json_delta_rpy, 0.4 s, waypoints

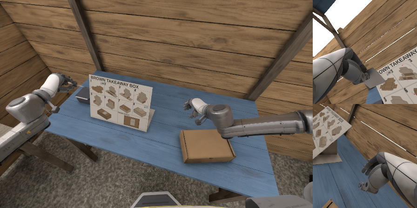R 564 -205 169, 23 15 -96, 93 25 26, 31, tips 15 27 134, 24 74 135, 6 74 135, -11 75 131. L 661 398 322, 70 -20 -69, -66 18 -73, 0, tips 17 -41 134, 19 -53 135, 7 -48 68, -11 -47 60. Base. Camera 133 -1 764, 64 -3 -76, -5 -100 0

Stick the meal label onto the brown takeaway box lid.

{"right": {"position": {"x": -0.3, "y": -0.4, "z": 0.2}, "thumb": {"thumb_x": 0.3, "thumb_y": 0.0, "thumb_z": 0.0}, "index": {"index_x": -0.1, "index_y": -0.7, "index_z": 0.1}, "middle": {"middle_x": 0.0, "middle_y": 0.2, "middle_z": 0.1}, "ring": {"ring_x": 0.0, "ring_y": -0.1, "ring_z": 0.0}}, "left": {"position": {"x": -0.6, "y": -0.7, "z": 0.8}, "rotation": {"roll": 0.1, "pitch": 0.0, "yaw": 0.0}, "thumb": {"thumb_x": 0.9, "thumb_y": -10.6, "thumb_z": -3.1}, "index": {"index_x": 1.5, "index_y": 10.1, "index_z": -3.9}, "middle": {"middle_x": 0.0, "middle_y": -0.1, "middle_z": 0.3}, "ring": {"ring_x": 0.0, "ring_y": 0.2, "ring_z": 0.1}}, "base": {"forward": -48.6, "left": -105.9, "turn_left": 0.6}}
